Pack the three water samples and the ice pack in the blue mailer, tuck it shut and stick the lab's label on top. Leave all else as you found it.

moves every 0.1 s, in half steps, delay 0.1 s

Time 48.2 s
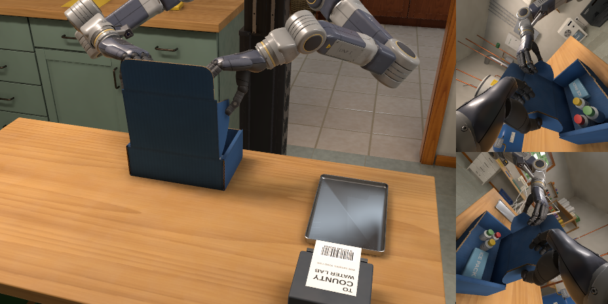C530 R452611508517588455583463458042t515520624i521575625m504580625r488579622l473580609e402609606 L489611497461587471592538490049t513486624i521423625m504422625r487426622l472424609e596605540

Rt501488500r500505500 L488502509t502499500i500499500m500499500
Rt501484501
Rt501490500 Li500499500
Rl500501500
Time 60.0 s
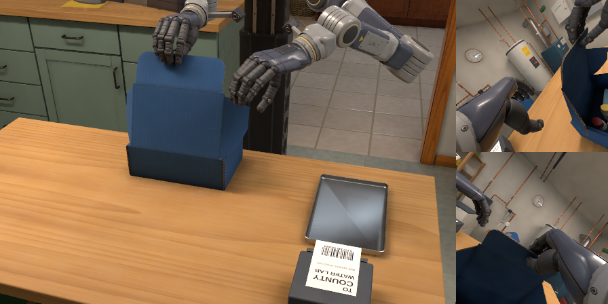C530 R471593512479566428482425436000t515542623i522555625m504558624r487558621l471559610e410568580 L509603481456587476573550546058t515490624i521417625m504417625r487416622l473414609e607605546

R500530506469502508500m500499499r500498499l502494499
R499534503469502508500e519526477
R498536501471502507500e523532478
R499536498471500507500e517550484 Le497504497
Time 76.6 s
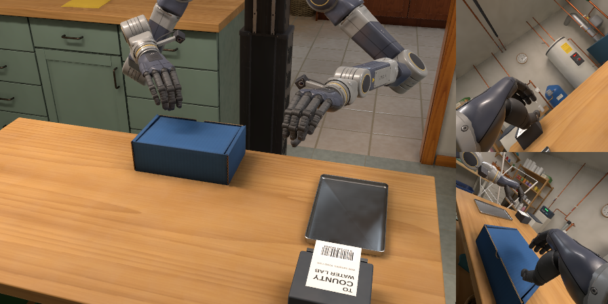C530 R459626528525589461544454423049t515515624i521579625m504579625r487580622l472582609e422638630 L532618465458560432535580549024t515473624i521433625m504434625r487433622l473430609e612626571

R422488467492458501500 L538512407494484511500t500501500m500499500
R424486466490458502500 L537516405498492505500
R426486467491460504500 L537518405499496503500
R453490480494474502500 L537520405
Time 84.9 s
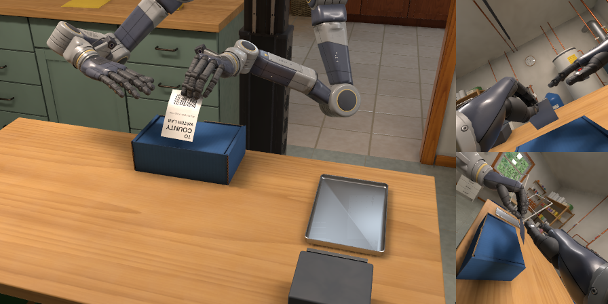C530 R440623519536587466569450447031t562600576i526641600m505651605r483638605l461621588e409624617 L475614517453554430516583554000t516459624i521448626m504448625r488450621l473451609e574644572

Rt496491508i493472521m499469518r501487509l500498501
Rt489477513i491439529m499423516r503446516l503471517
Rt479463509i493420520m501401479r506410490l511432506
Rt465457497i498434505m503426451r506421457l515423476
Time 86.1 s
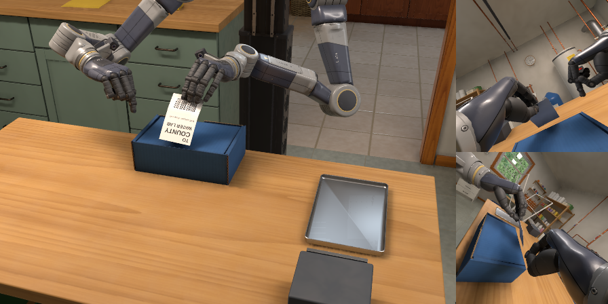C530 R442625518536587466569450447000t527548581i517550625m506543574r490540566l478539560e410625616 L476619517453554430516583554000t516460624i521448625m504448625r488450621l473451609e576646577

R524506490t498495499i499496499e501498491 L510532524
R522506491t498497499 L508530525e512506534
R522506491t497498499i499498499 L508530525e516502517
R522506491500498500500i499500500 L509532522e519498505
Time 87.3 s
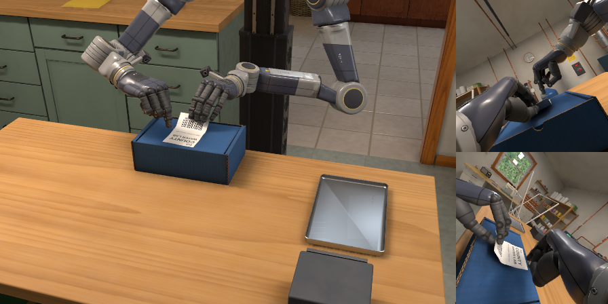C530 R466630509537587466569450447000t521544580i517547624m506543574r490540566l478538560e415627608 L478633526454556431516582555000t516460624i521448625m504448625r488450621l473451609e582646583

R541520490e513506488
R520528496
R507528501
R501524504
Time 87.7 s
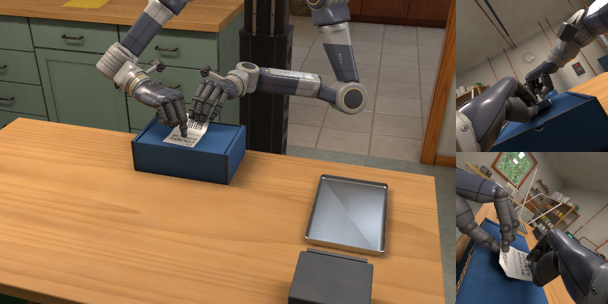C530 R472636507537587466569450448000t521544580i517547624m506543574r490540566l478538560e417629607 L478633526454556431516582555000t516460624i521448625m504448625r488450621l473451609e582646583

R499520503
R501520502 Lt501494498i499505498
R502520499 L502500499
hold
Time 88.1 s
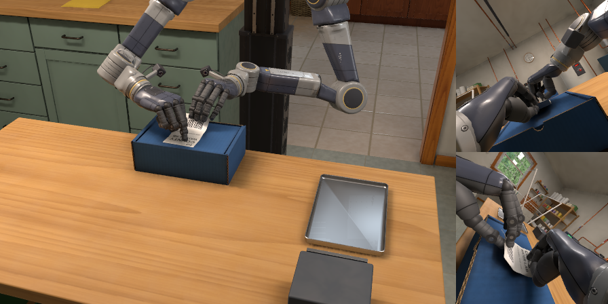C530 R471637508537586465568449448000t521544580i517550625m506543574r490540566l478538560e418630608 L478633526454556431516582555000t516460624i521448625m504448625r488450621l473451609e582646583

R503520497
Ri501497499
hold
Ri501496499
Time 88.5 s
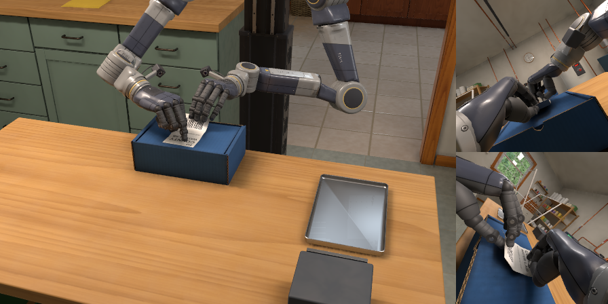C530 R471637508538586465568449448000t521544580i517550625m506543574r490540566l478538560e419630608 L478633526454556431516582555000t516460624i521448625m504448625r488450621l473451609e582646583

Ri500496499
L501500497
Ri500495498
Ri501494498
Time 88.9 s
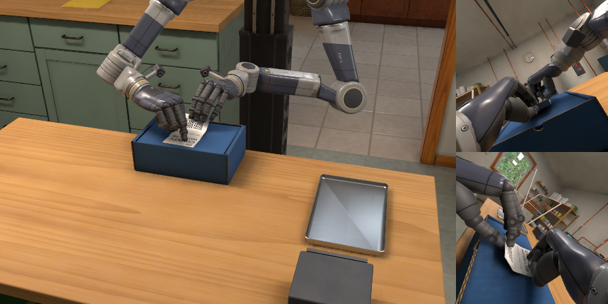C530 R471637508538586465568449448000t521544580i517550625m506543574r490540566l478538560e419630608 L478633526454556431516582555000t516460624i521448625m504448625r488450621l473451609e582646584

R504520499
hold
Ri501494498 Lt500496499i500503499m500502499
Ri501494498 Lt500499500i500501500m500501500
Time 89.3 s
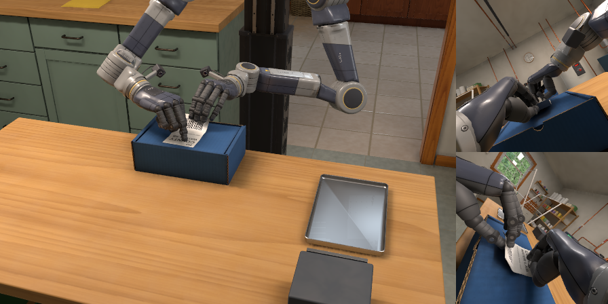C530 R471637507538586465568449448000t521544580i517549625m506543574r490540566l478538560e419630608 L478633526454556431516582555000t516460624i521448625m504448625r488450621l473451609e582646584

Ri501493498 Lt500501500i500499500m500499500r500499500l500499500
Lt500502500i500497500m500497500r500497500l500497500
Lt500504500i500496500m500496500r500496500l500496500
Ri501493497 Lt500506500i500494500m500493500r500492500l500493500
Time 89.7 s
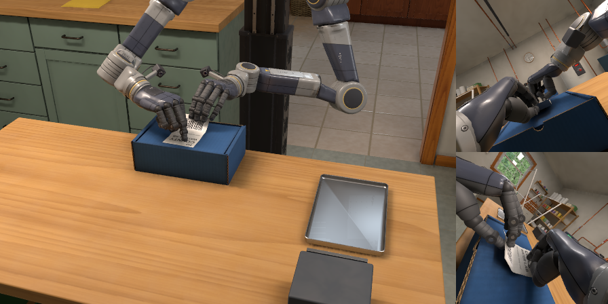C530 R471637507538586465568449448000t521544580i517549625m506543574r490540566l478538560e419630608 L478633526454556431516582555001t516462624i521446625m504445625r488448621l473449609e582646584

Ri501492497 Lt499510500i500491500m500491500r500491500l500488500
Lt499510500r500490501
Lt498509499l500493500
Ll500494500
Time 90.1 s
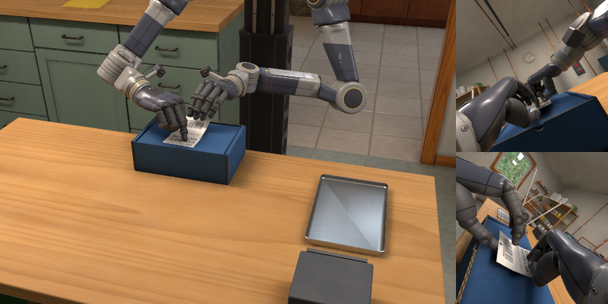C530 R471637507538586465568449448000t521544580i517549625m506543574r490540566l478538560e419630608 L478633525454556431516582555020t516472624i521437625m504437625r488437621l473437609e582646584

Ri501491497
hold
Lt499500500
Ri501493497 Lt499499501
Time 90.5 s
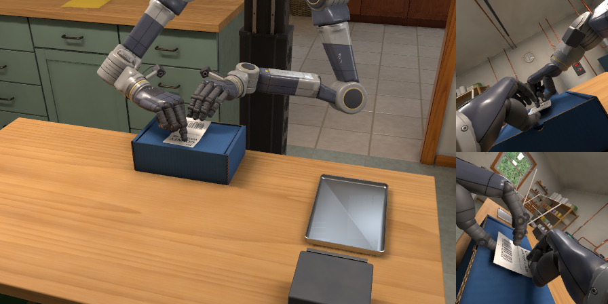C530 R472637507538586465568449448000t521544580i517548624m506543574r490540566l478538560e419630608 L478633525454556431516582555023t515475623i521437625m504436625r488436622l473433609e582646584

hold
Ri501494498 Lt500497501
L501498502t501504500i500492500m500492500r500492500l499493500
L503498507
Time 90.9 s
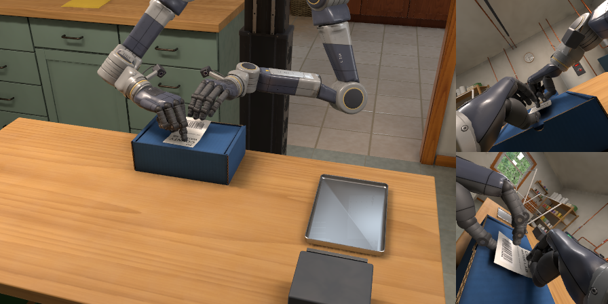C530 R472637507538586465568449448000t521544580i517548625m506543574r490540566l478538560e419630608 L478633526454556431516582555023t514473624i521435625m504435625r488434622l473432609e582646584

L504498511m500494500
Ri501493497 L505498513l500498500
L505496517
Ri501492497 L512496523
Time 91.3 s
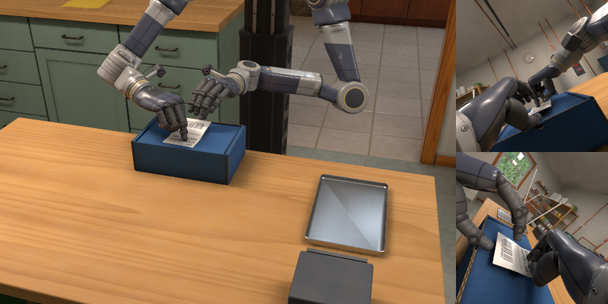C530 R471637507538586465568449448000t521544580i517549625m506543574r490540566l478538560e419630608 L479632529454556431516582555034t515478624i521429625m504429625r488428622l472426609e584645582

L519496527
L532498521504502494500
Ri502491497 L545504510507504486500
L555508493511504478500
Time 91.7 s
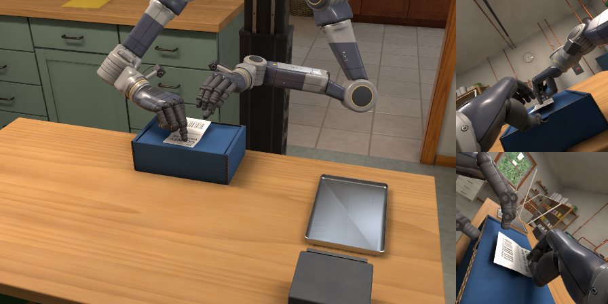C530 R471637507538586465568449448000t521544580i517549625m506543574r490540566l478538560e419630608 L486632533455559433520580557034t515478624i521429625m504429625r488428622l472426609e591641576

L561512484516506474500
Ri501492497 L560516482516506474500
L550520484513506478500
L529524491
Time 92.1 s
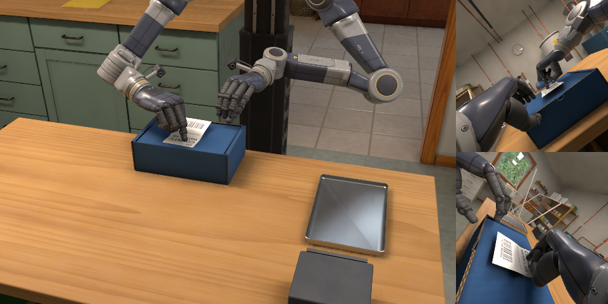C530 R472637507537586465568449448000t521544580i518548624m506543574r490540566l478538560e419630608 L499636530465573442537568563034t515478624i521429625m504429625r488428622l472426609e605631570

L509528494
Ri501494498 L500530496
L499526496
hold
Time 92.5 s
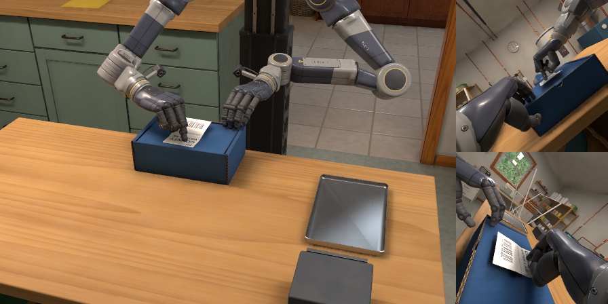C530 R471637507537586465568449448000t521544580i517548625m506543574r490540566l478538560e419630608 L500642529465574442538568563034t515478624i521429625m504428625r488428622l472426609e607630571

hold
hold
R504514526
R507510551 Li500501501m500503501
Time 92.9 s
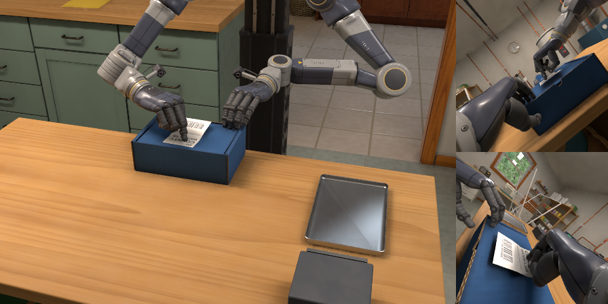C530 R471637509537586465568449448000t521544580i517549625m506543574r490540566l478538560e419631610 L500642529465573442538568563035t515478624i521428625m504427625r488428622l472426609e607630571

R516510561i501491497e509522548
R520510561e511522549
R525510561e519526546
R526510554i501492497e523524540
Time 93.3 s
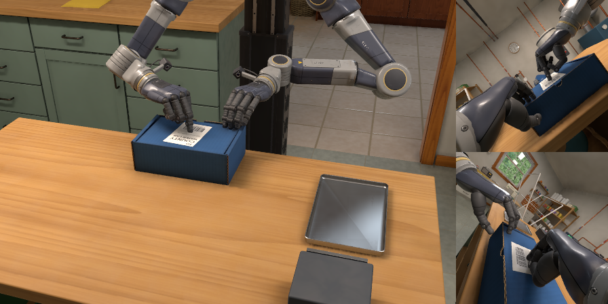C530 R475638522537586465568449448000t521544580i517547624m506543574r490540566l478538560e422636620 L500642529465573442537568563035t515478624i521429626m504428625r488428622l472426609e607630571

R537510528e517514515 L499510498504500499500
R544510497e505502485 Li500500499m500503500
R526510468i501495498e492488464
R499510449i500499499
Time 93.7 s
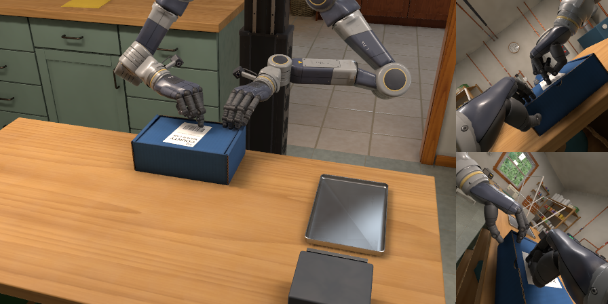C530 R482637523537586466569450448000t521543581i518541622m506543574r490540566l478538560e423636619 L500642529465574442538568563035t515478624i521428625m504427626r488428622l472426609e607630571

R484510438
R478510435i499500500 Lm500505500
R477508438i499502500
R474510441
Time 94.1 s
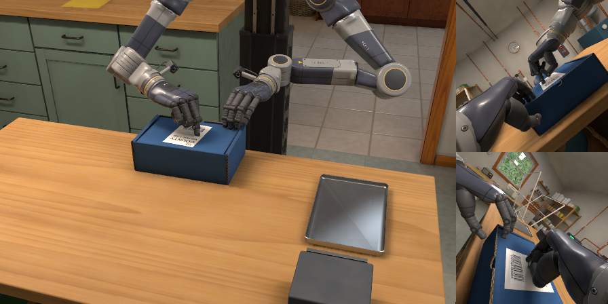C530 R478637510537586466569450448000t521543581i518544623m506543574r490540566l478538560e420631608 L500642529465573442538568563035t515478624i521428625m504427626r488428622l472426609e607630571

R466510453 Lm501506499
R458510470i499501500
R448510493i499501500e487492505
R444510512i499501500e486500523 Lm500506499
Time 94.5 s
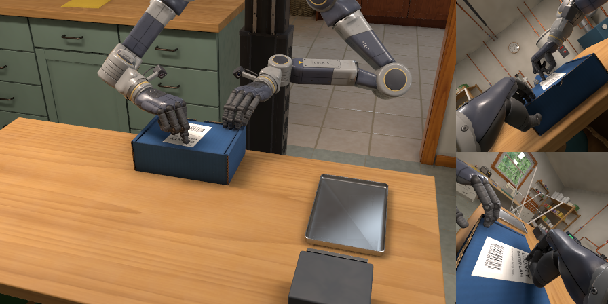C530 R470637504537586466569450448000t521543580i517547624m506543574r490540566l478538560e418628605 L500642529465573442538568563035t515478624i521429625m505427626r488428622l472426609e607630571

R459510532i500499499e493510535 Lm500506499
R479510545i500499499
R500510554 Lm500506499
R515510559
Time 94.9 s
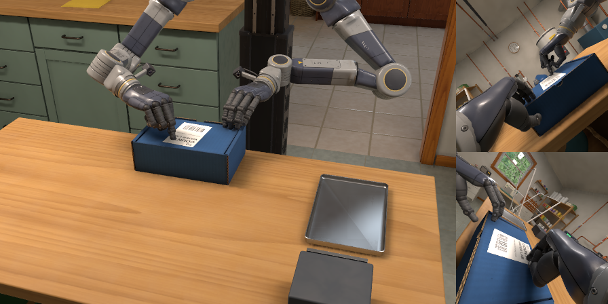C530 R465637512537586465569449448000t521544580i517548625m506543574r490540566l478538560e418631613 L500642529465573442538568563035t515478624i521429625m504428625r488428622l472426609e607630571

R523510562
R523510562i499500499e519526548 Lm500507499
R522510560e521524548
R522508556i499501500e526522543
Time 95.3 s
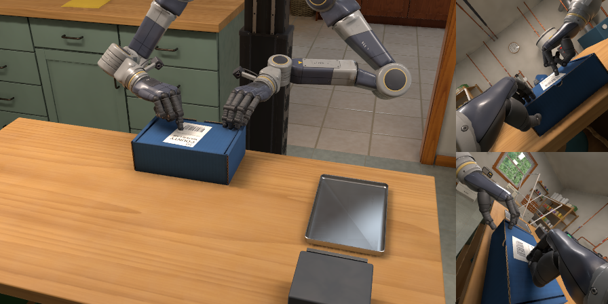C530 R469638525537586465568449448000t521544580i517548624m506543574r490540566l478538560e422637624 L500642529465573442538568563035t515478624i521429625m504428625r488428622l472426609e607630571

R517508536i499501500e517514527
Ri499502500
R501506504i499502500
Ri499503500
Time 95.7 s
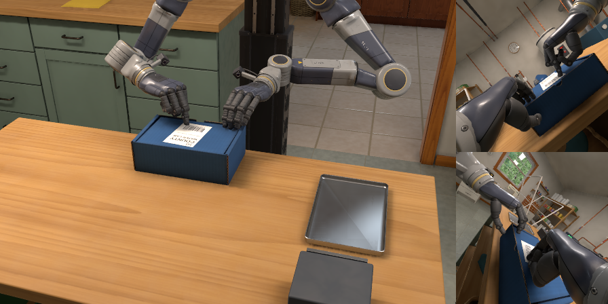C530 R471638529537586465569450448000t521544580i517549625m506543574r490540566l478538560e424639627 L500642529465573442538568563034t515478624i521429625m504428625r488428622l472426609e607630571

R501500504 L499504498t500505500i500495500m500502500r500495500l500495500
R497462503i499503500 L499476498t500513500i500486500m499491501r500487500l500486500
R489422504500502500500i499503500 L505446496t500521500i500479500m499482501r500483501l500480498
R471424509499512503500i499502500 L517432489503504497500t500518500i500482500m500479500r500483500l500484497
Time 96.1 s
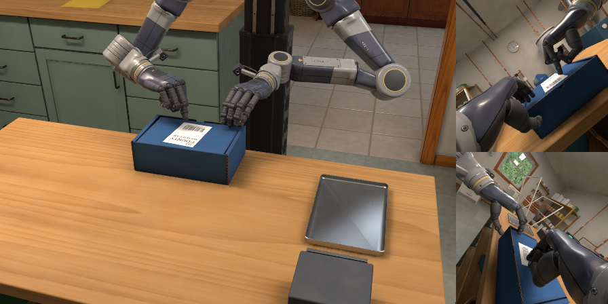C530 R469630529536587466569450447000t521544580i517548624m506543574r490540566l478538560e420636624 L500636528466574443538567564056t515489624i521416625m503421626r488416622l472412609e606630570

R452450515499524503500i500501500 L529438482503506492500i500490500m501485499r500489499
R436468517499532503500i500501500e495498536 L540448475503510490500
R423474518499536503500i500501500e497500542 L547456468504512490500m500497500
R417476518499536503500i500501500e500502539 L553462461506512489500
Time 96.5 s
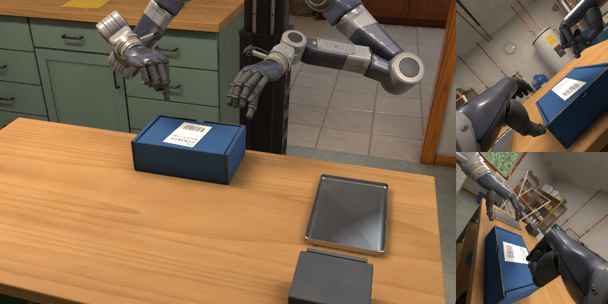C530 R455621532526587458556451433000t521544580i518546624m506543574r490540566l478538560e418635631 L509624522467579447547562563080t515501624i521406625m504406625r488406621l473406607e616617565

R416478516499536503500i500501500e503502533 L555466461506512489500
R418478516499536503500i500501500 L555466461506512489500
R419476518499536503500i500501500 L557468460506512489500
R417476518500536504500 L557468460506512489500
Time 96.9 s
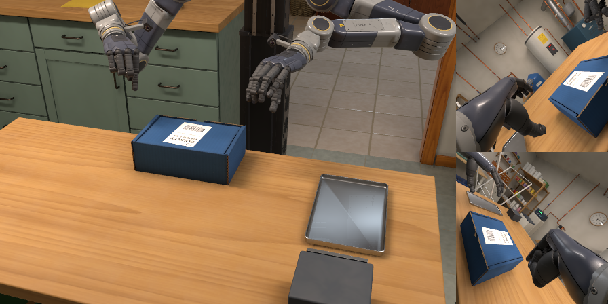C530 R436616535512587452536451421000t521543580i518545623m506543574r490540566l478538560e419635638 L521617513470584454559554560080t515501624i521406625m504405625r488405621l473406607e630589566

R422478516498534505500i500501500 L552468462506512489500
R452488510499520503500 L532478477
hold
Ri500501500
